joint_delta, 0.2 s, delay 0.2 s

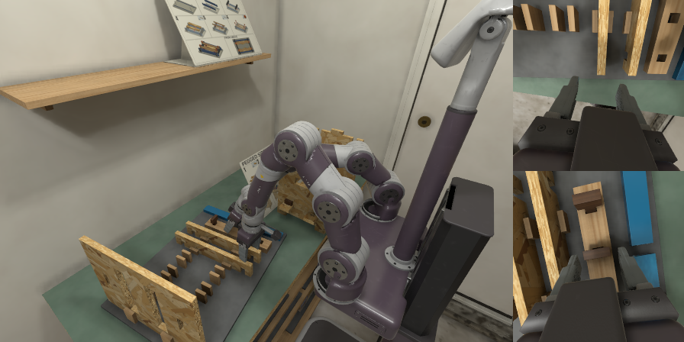R joints -31 46 30 64 -35 17 53, 571 69 875, 45 7 -89, 16 -99 0, 62. L joints 0 15 18 125 -1 16 1, 371 191 952, 10 0 -100, 1 -100 0, 62. Torso joints 724. Base. Camera -42 689 1678, 52 -68 -52, -79 -61 0

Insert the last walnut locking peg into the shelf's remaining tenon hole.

R501502493505515500486453 B500500500
